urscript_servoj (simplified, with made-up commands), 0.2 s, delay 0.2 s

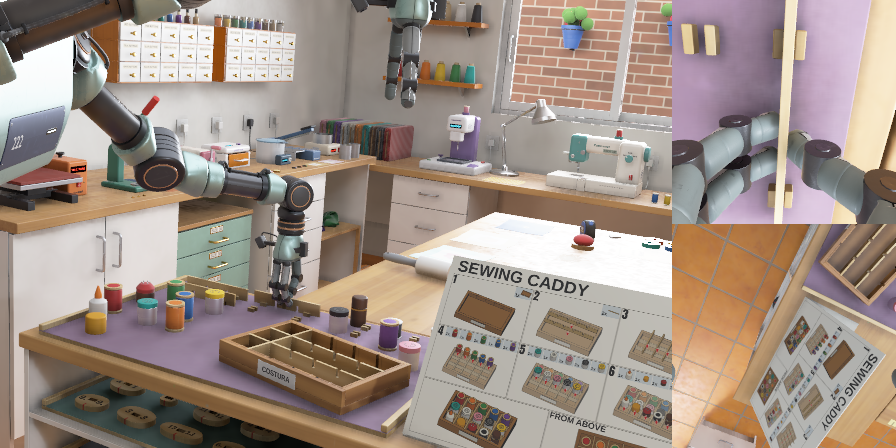R joints 108 -22 6 7 -113 -66, 624 4 1374, 0 0 -100, 0 100 0, 126, tips 0 -75 146, 12 74 147, -12 74 147. L joints 27 42 43 37 -80 -147, 470 620 878, 1 0 -100, 47 88 1, 0, tips 0 8 145, 12 -8 146, -12 -8 146. Torso joints 841. Base. Camera 513 -1154 1436, 3 98 -21, 100 -1 7
right: servoj([1.8923, -0.3840, 0.1097, 0.1285, -1.9769, -1.1536])
right: rq_move(0)
right: set_thumb([0.000, -0.075, 0.146])
right: set_index([0.012, 0.074, 0.147])
right: set_middle([-0.012, 0.074, 0.147])
left: servoj([0.4744, 0.7286, 0.7588, 0.6443, -1.3930, -2.5743])
left: rq_move(255)
left: set_thumb([0.000, 0.008, 0.145])
left: set_index([0.012, -0.008, 0.146])
left: set_middle([-0.012, -0.008, 0.146])
set_torso([0.841])
set_base([0.000, 0.000, 0.0000])

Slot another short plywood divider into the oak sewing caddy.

right: servoj([1.8916, -0.3837, 0.1108, 0.1283, -1.9774, -1.1537])
left: servoj([0.4190, 0.7867, 0.9340, 0.7030, -1.5046, -2.4976])
left: set_thumb([0.000, -0.012, 0.134])
left: set_index([0.012, 0.008, 0.138])
left: set_middle([-0.012, 0.008, 0.138])
set_base([0.000, 0.000, -0.0004])
